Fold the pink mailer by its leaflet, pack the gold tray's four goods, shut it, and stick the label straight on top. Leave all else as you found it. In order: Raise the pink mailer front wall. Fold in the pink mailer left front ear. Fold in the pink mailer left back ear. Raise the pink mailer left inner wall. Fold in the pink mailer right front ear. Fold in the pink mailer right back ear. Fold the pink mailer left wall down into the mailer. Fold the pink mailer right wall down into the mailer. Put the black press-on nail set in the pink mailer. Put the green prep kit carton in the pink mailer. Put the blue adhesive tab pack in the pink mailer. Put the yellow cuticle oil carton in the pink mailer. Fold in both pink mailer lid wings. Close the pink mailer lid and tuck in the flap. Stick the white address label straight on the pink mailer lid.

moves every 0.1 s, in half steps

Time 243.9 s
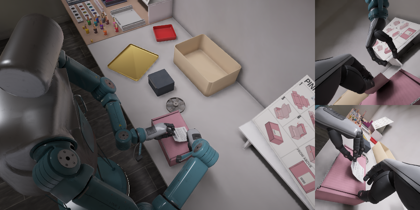C555 R536722358500600508497492600028t515525624i521569625m504568625e492688275 L516724368566571526435571473000t516461623i521450625m504449625e438705416

R485516605488482500500 L483544494e488510495
R487530592488484500500 L488544495
R491544574490486499500 L494538497
R494548542 L496524497
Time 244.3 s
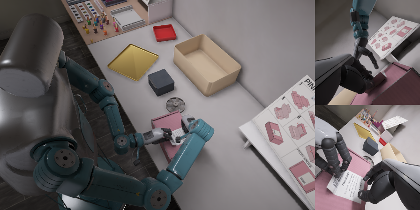C555 R533730375500600500486500599028t515525624i521569625m504568625e497688295 L514732367566571526435571473000t516461623i521450625m504449625e435707414

R498544513
R499540498
R500532500500500500500
R500522500
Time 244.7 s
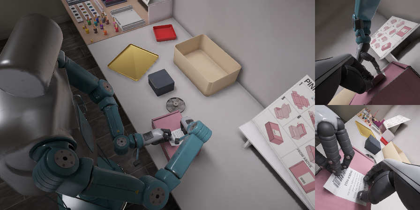C555 R533735376500600500486500599028t515524624i521568625m504567625e496691297 L514732367566571526435571473000t516461624i521450625m504449625e435707414

hold
Rt499502500m500502501
hold
Ri500501501m500503501
Rt499503500
L503502501
Rt499504500m500503501 L504502500
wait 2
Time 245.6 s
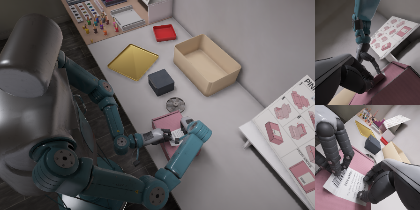C555 R533735376500600500486500599029t516524625i521568625m504568625e496690298 L514733367566571526435571473000t515461624i521450625m504450625e435707414

Rt499504499 Lt500495498i500504498m500501499
Ri500502500 Lt501500500i500501500m500501500
Rt499505499m499502501 Lt500501500i500499500m500499500
Ri500502501 Lt500502500i500498500m500498500
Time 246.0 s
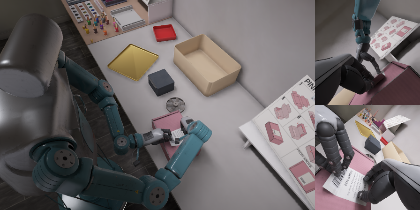C555 R533735376500600500486500599028t515524624i521568625m504569625e496691297 L514733367566571526435571473000t515462624i521450626m504449625e435707414

Lt500502500i500497500m500497500
Rm500502502 Lt500503500i500497500m500496500
Rt499504500 Lt500510500i500488500m500489500
Ri500503501 Lt501515500i500485500m500486500
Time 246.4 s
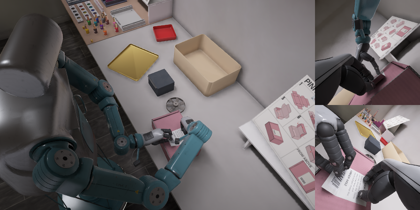C555 R533735376500600501485499599026t515526624i521567626m504568625e496691297 L514733367566571526435571473007t515466624i521445625m504444625e435707414

Lt501516500
Ri500504500 L500500500t500513500i500493500
Rt499502499 Lt500511500
Lt500511500
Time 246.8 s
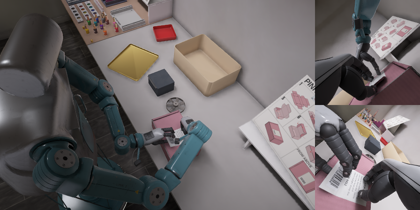C555 R533735376500600501485499599027t515527625i521569626m504568625e496691297 L515732367566570526435571473028t516476623i521433625m504433625e435707414

Rt499501499 Lt499510501
Lt499510501
Rt499501500m500503502 L493502495t499510502
R500520496 L483500494
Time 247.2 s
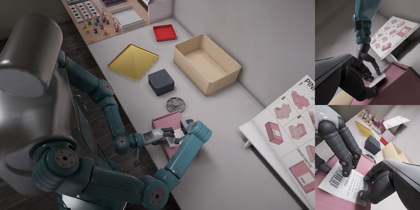C555 R533735376501600501485499599027t515526624i521569625m504568625e496691297 L514732367566570526435571473031t515478623i521433625m504433625e435707414

L477500492e482514496
Rt499500500m500504501 L477500492t499506501e476516495
Rm500504502 L475498491t499506501e481514495
Ri500501501 L472494486
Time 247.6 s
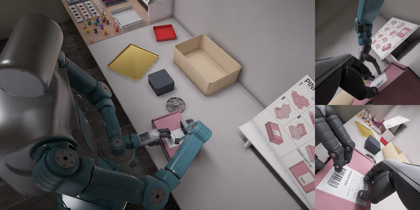C555 R533735376500600501485499599027t515527624i521569625m504568625e496691297 L509731365566570526435571473031t515479624i521433625m504433625e431710413

L480498509496504505500t499506501
Rt499499501m500504502 L498498545490508510500t500495500
L509498573484512516500t501490499
Ri500501500 L511498585481516520500t501490499e485486609
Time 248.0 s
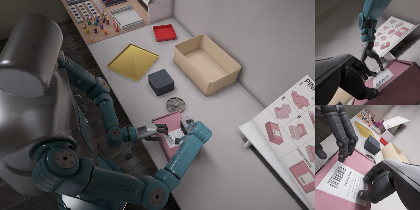C555 R533735376500600501486499599026t515527624i521569626m504568625e496691297 L507730372562576517429564472033t515480625i521433625m504433625e428711424

Rt499498501 L511498590479516521500e483478613
L511498590479516521500t500497500e477472607
Rt499497500 L509504573482514517500e476474584
Ri501500500 L506516547488508511500e481482552
